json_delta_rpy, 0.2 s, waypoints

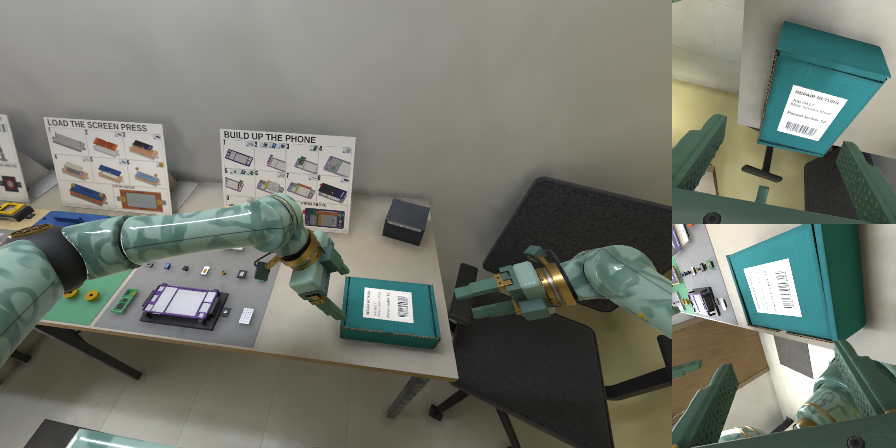R 405 -217 169, -1 77 -64, 1 -64 -77, 77. L 388 38 186, 1 -50 -86, 100 3 0, 88. Base. Camera 123 11 649, 69 9 -72, 13 -99 0

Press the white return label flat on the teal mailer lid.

{"done": true}
